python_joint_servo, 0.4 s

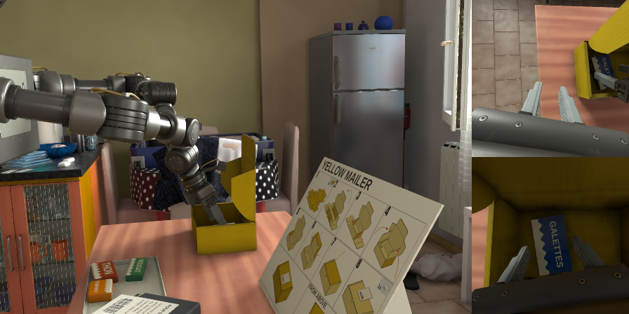R joints 79 1 -97 67 -60 -27 133, 646 16 49, 42 13 -90, 29 -96 0, 75. L joints 88 36 -93 108 -71 -27 147, 593 205 143, 46 -9 -88, -19 -98 0, 30. Torso joints 789. Base. Camera 600 -1280 420, 8 99 -15, 100 -9 -4
right.servo_j([1.377, 0.019, -1.694, 1.175, -1.048, -0.465, 2.327])
right.gripper.move(0.075)
left.servo_j([1.532, 0.621, -1.630, 1.883, -1.247, -0.475, 2.571])
left.gripper.move(0.030)
torso.move(0.789)
base.move(0.000, 0.000, 0.000)

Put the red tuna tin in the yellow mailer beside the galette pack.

right.servo_j([1.495, 0.309, -1.646, 1.555, -1.066, -0.279, 2.018])
right.gripper.move(0.059)
left.servo_j([1.529, 0.617, -1.631, 1.879, -1.245, -0.479, 2.570])
torso.move(0.791)
